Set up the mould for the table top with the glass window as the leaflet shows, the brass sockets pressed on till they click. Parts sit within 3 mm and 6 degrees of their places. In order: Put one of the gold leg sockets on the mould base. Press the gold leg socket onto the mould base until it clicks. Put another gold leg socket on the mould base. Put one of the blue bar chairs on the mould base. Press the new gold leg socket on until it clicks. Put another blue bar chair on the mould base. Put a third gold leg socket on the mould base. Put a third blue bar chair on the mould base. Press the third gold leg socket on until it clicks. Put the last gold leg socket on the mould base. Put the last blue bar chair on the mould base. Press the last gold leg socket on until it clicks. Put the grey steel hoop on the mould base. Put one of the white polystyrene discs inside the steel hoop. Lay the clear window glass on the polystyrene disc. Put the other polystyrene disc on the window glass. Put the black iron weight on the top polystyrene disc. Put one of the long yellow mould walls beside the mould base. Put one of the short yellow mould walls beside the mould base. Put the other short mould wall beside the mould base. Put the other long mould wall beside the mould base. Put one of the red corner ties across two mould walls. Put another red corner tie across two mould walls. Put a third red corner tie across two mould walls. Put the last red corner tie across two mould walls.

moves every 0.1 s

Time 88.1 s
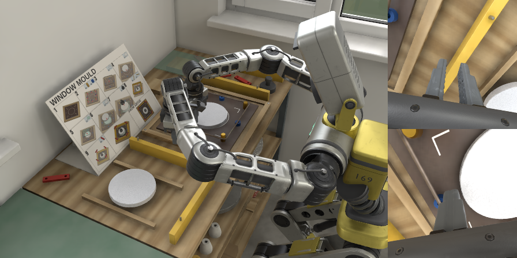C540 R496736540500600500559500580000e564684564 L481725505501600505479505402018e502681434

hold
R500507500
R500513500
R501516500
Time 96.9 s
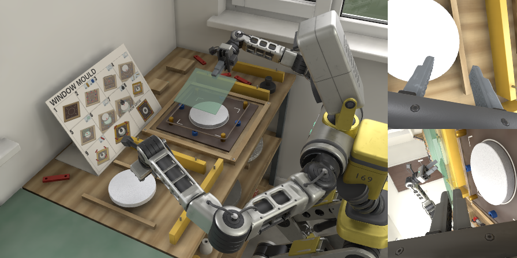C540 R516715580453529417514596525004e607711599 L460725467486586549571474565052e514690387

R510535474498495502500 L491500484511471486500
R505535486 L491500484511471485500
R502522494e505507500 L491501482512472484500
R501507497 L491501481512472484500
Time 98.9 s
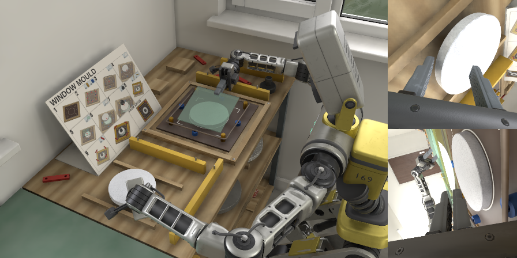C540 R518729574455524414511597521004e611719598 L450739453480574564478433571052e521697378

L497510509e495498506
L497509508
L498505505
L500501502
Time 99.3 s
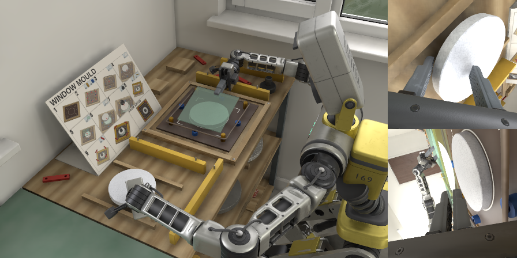C540 R518729574455524414511597521004e611719598 L449742456480574564478433571052e519697380

L500491501504501501500
L500481501508501503500
L499477501512500504500
L499477502514500505500
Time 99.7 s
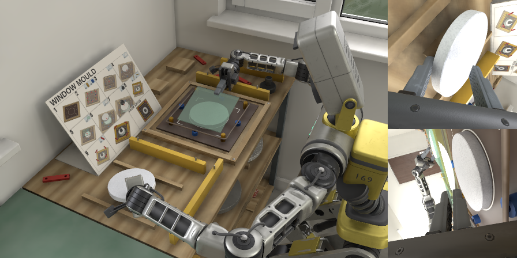C540 R518729574455524414511597521004e611719598 L449734457478564573481423561052e521698378

L499478503516500505500
L499478503516500505500
L500486501511500503500
hold
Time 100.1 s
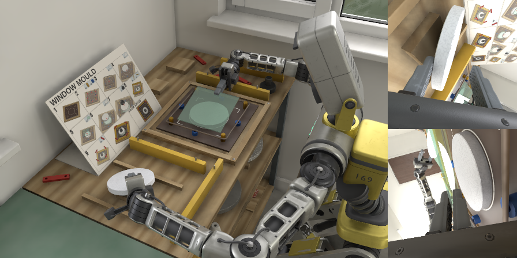C540 R518729574455524414511597521004e611719598 L449727457475549584485413546052e524699375

hold
hold
L500500500
L500500500500500500461
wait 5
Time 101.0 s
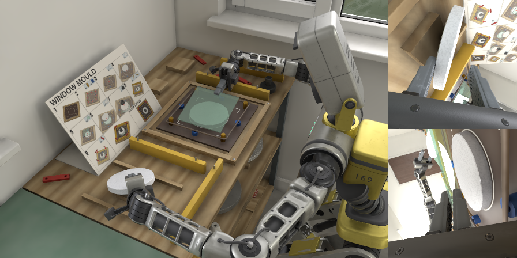C540 R518729574455524414511597521004e611719598 L449727457475549584485413546032e524699375

hold
hold
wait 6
R500500500500500500519
R500501500501500500500
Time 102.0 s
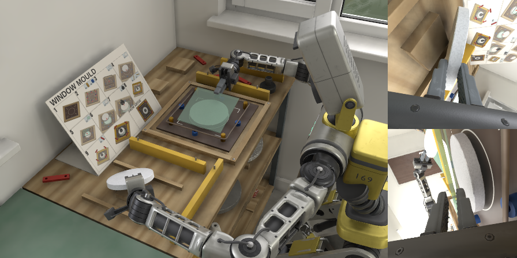C540 R518729574456525414511597522024e610719598 L449727457475548584485413546016e525699375

R501506501505500497500
R502511503511501495500
R502512504514501493500
R502511504515500492500
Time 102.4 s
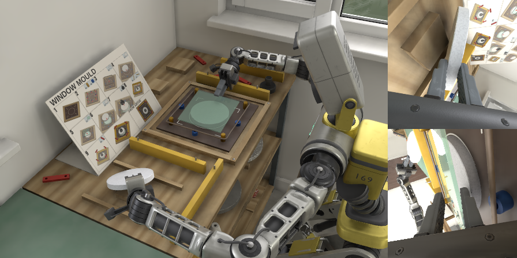C540 R518733575458541419520591536024e611716599 L449727457475548584485412546016e525699375

R502510504515500492500
R502509503515500493500
R501509502515500493500
R500508501514500493500
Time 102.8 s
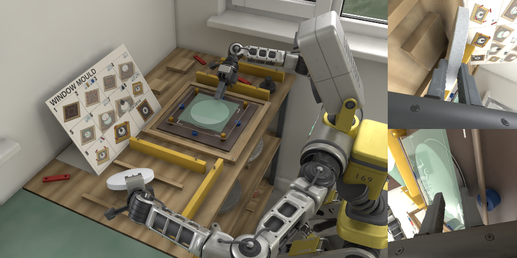C540 R519737576464562431529578555024e609712600 L449727457475548584485412546016e525699375

R500504501509500496500
R501500501
R503495505
R504492507
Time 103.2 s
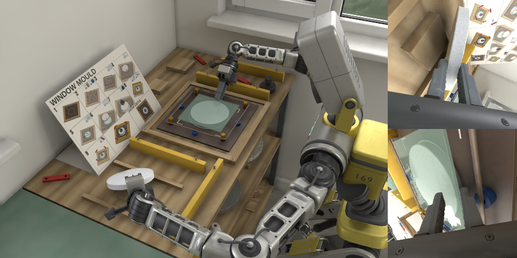C540 R520737577465567434531574559024e609710600 L449727458475548584485412546016e525699375

R503494506500500500500
R501498502
hold
hold
R500502499498500501500
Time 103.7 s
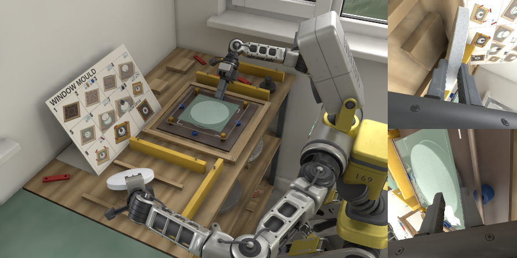C540 R520736578465567434531574559023e609709600 L449727457475548584485412546016e525699375

R499504498496500502500
R498506496495500502500
R496506494496500501500
R496505493
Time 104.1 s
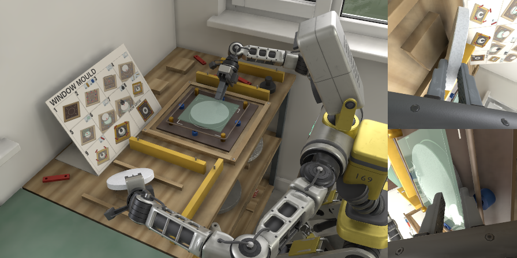C540 R519738577464562430529578555023e609711600 L449727457475548584485413546016e525699375

R497502494
R498500495
R498500496
R498500497500500501500
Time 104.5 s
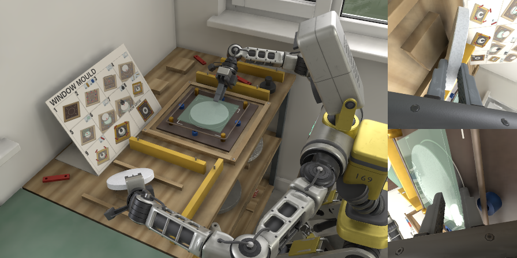C540 R518739575464562430529579555024e608712599 L449727457475548584485413546016e524699375

hold
hold
hold
R501499502
R503499504
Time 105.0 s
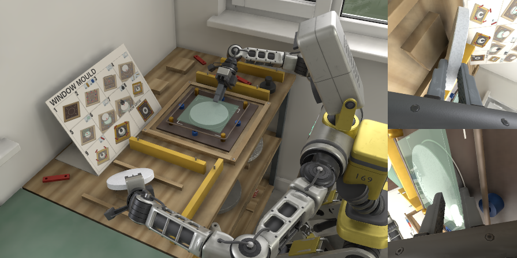C540 R518739574463562430529579554023e609712600 L449727457475548584485413546016e525699375

R504496507
R504493509501500499500
R504489508504500498500
R503487505507500496500
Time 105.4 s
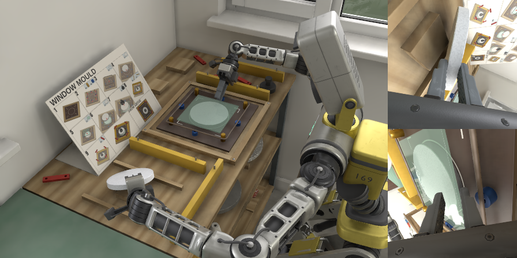C540 R519736577464563431529578555023e609710600 L449727457475548584485413546016e525699375

R499484498510500495500
R494483488513500493500
R488486476515500492500
R483491467515500493500
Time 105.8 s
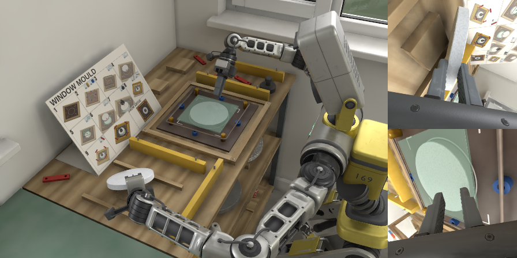C540 R517729573471578444536563569023e603703599 L449727457475548584485413546016e524699375

R480497460515500493500e467479486
R478501456514500493500
R476503453514500493500
R476505453513500493500
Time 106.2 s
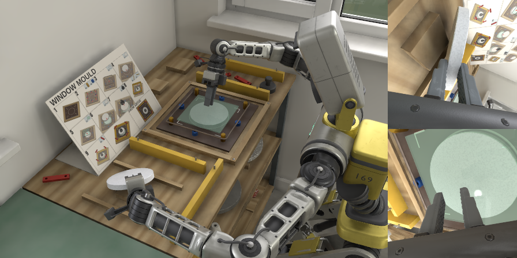C540 R508729555480590462542543580023e587695591 L449727457475548584485413546016e525699375

R477506453512500494500
R477508455510500495500
R480511462508500496500
R485512471505500498500
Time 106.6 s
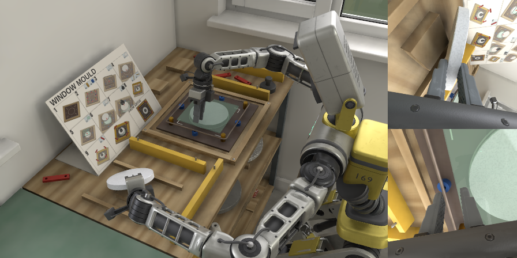C540 R498732536488596476545526585023e570691576 L449727457475548584485412546016e524699375

R492508484
R497503494
R499500500500500500500
hold
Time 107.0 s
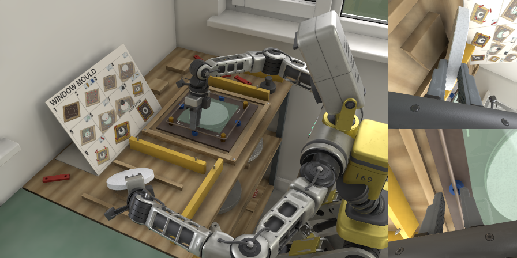C540 R496735532489597478545524586023e568691572 L449727458475548584485413546016e524699375

hold
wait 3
R501500501
hold
hold
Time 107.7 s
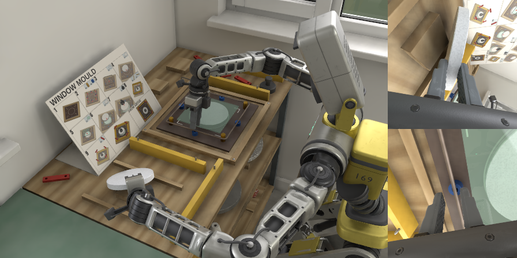C540 R496735533489597478545524586023e568691573 L449727457475548584485413546016e524699375

hold
R500506500
R500511500
R501510501
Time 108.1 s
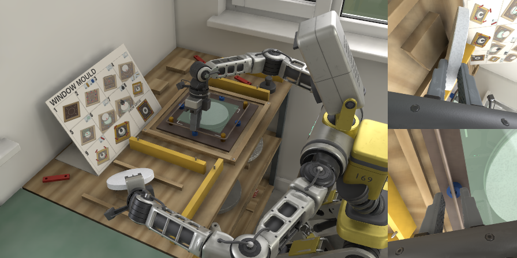C540 R496737533489597478545524586023e568692573 L449727457475548584485413546016e525699375

R501504502
R502501504
R503500506
hold
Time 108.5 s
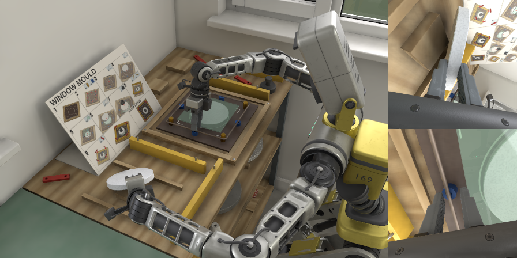C540 R497738534489597478545524586023e569693574 L449727457475548584485413546016e525699375

hold
hold
R499495498
R499489498
R504485506499500501500
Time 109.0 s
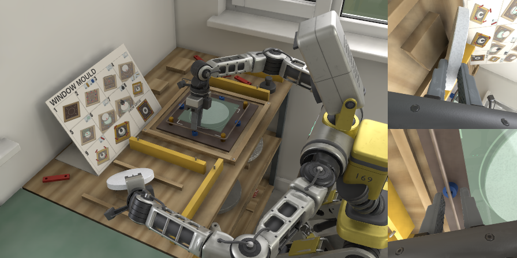C540 R497736534489597478545524586023e569692574 L449727457475548584485413546016e524699375

R510485518496500502500
R517487532493500504500
R521490542491500505500
R523493547489500505500
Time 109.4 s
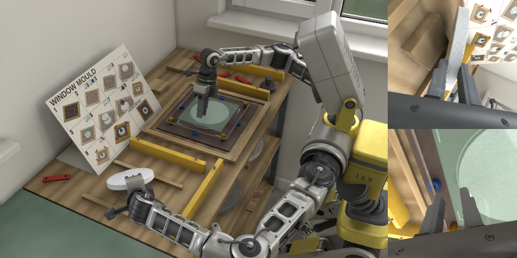C540 R503730546484594470544534583023e579693585 L449727457475548584485412546016e524699375

R524495547487500506500
R524497546486500507500
R523499546485500507500
R522504543485500507500
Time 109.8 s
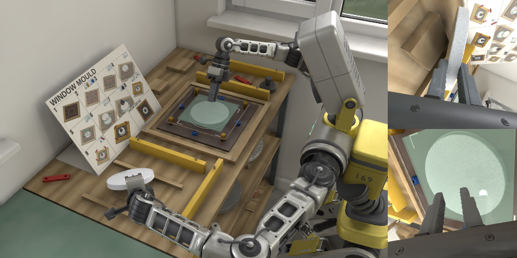C540 R514729566474584452539554574023e598699597 L449727457475548584485413546016e525699375

R519509538486500507500
R514514528486500507500
R508516517486500507500
R504512508491500504500
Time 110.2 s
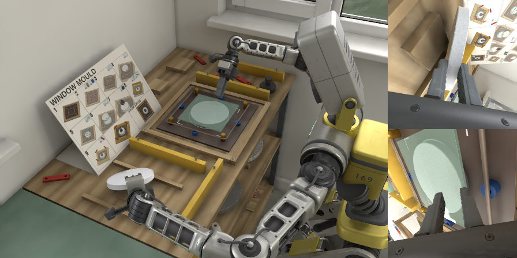C540 R520734578466569436532572561023e609707600 L449727457475548584485413546016e525699375

hold
hold
hold
hold
R500502499499500500500 L503499493504500502500
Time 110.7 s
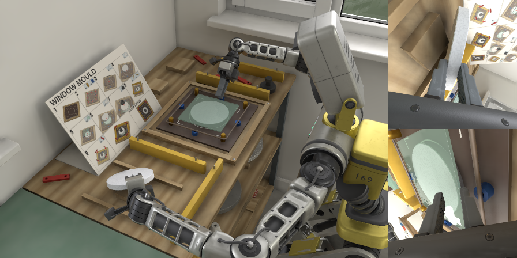C540 R520735579465567434531574559023e610709600 L449727457475548584485413546016e524699375

R499505498498500501500 L506497489509500503500
R499506498 L510489499509503503500
R499506499498500501500 L514480516506507502500
R499505498 L519478533502512501500
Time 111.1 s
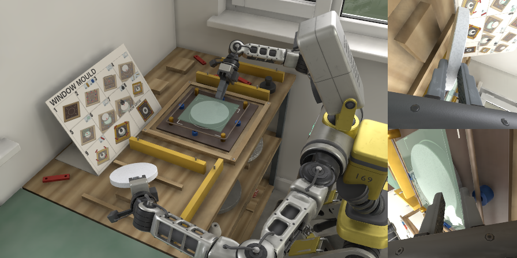C540 R520737578464565433530576557023e610710600 L453723458477538590491408537016e527700372

R498503497498500501500 L524482542501516500500
R498503496498500501500 L525486545500518500500
R498503496498500501500 L525488543500518500500e479494521
R498504496498500501500 L524489541500518500500e478493524
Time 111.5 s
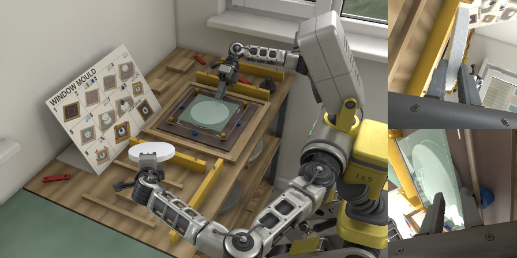C540 R519738577463562431529578555023e610711600 L463716476500538593500407538016e519698380

R498504496 L523491539500518500500e478494526
R499502498499500500500 L524491540500518500500
R499501498499500500500 L524491541500518500500
R499501498498500501500 L525495543500518499500
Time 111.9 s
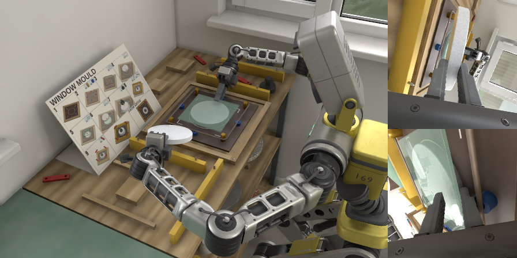C540 R519739575463561430529579554023e609712600 L472712490521538590509407537016e510696392

R499500498497500502500 L525500543501517500500
R499500498496500502500 L521512535501513500500
R499500498497500501500 L515521524500510500500
R499501498498500501500 L507517512
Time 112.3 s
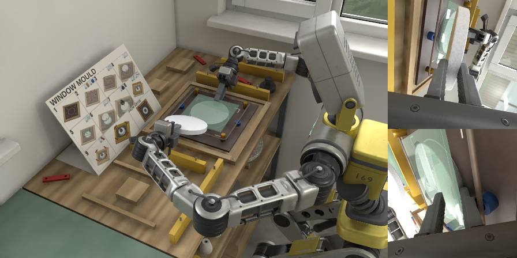C540 R519738575461557428527582550023e610713600 L483716507542537583517407533016e504698405

hold
L500500500500500500500
hold
L500501500
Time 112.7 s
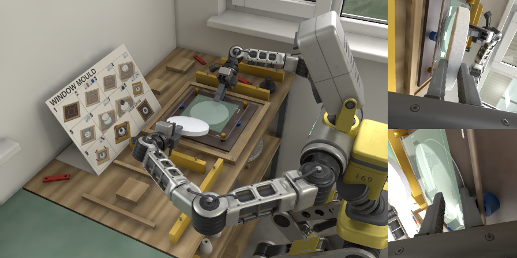C540 R518739575461556427526583550023e610714600 L483718508543537582517407533016e504699406

R499500498498500500500 L500506501
R499500497497500501500 L500512501499500500500
R498500497496500502500 L500515501
R499500498495500503500 L501514501
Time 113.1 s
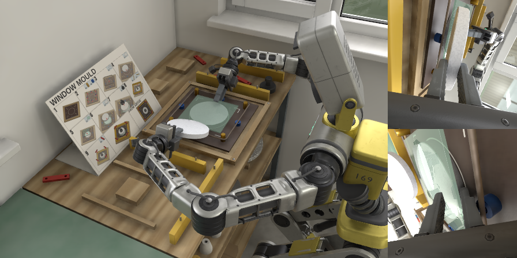C540 R518738574460553425525585547023e610715599 L484722509543538582517408534016e503700407

R499500498 L501509502
L502503503
L501501503
L501500503
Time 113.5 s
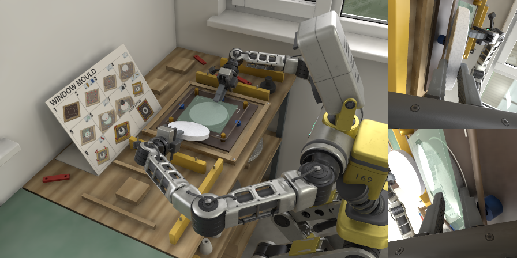C540 R518738573459550424523587544023e610716599 L484724510543538582517408534016e503701407

L501500503
hold
L501500502
L501500501
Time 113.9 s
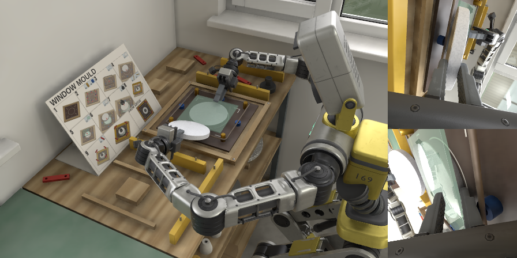C540 R518738573459550424523587544023e610716599 L484724510543538582517408534016e503701407

hold
hold
R501501502504500498500
R502500505508500496500
R504499508510500495500
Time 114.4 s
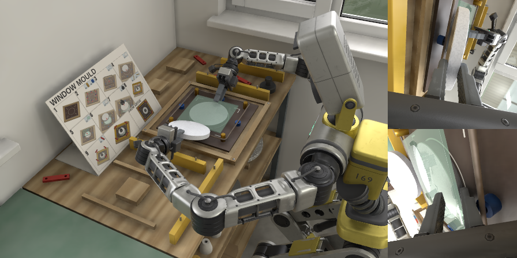C540 R518738575461557427527582550023e610714599 L485724510543538582517408534016e503701407

R505497510509500495500
R505493510508500496500 L500500501
R506487511507500496500 L501500502
R507480514506500497500 L502500503e499497501
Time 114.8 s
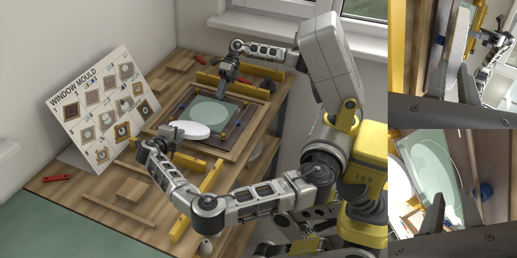C540 R521734579465567434532574559023e610709600 L485724511543538582517408534016e503701408

R509475518505500498500 L502500503e499496501
R511472522504500498500
R511473522504500498500
R507483514 L499496499
